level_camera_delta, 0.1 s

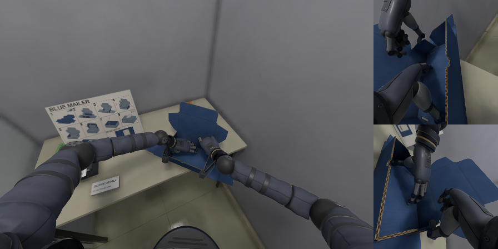R 107 621 419, 13 84 53, -57 -37 73, 31, tips 16 15 108, 16 79 108, 6 43 74, -10 40 66, -21 39 59. L -19 698 420, 0 98 18, -100 1 -9, 96, tips 15 26 115, 21 -119 116, 4 -120 117, -12 -120 113, -28 -117 93. Base. Camera 704, 0 73 69, 100 0 0

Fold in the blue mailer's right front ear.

R505485498499498502501t500500499i500500500m500500500r500500500l500500500 L499506498499500500500t503498502i501500500m501501501r500499500l500500500
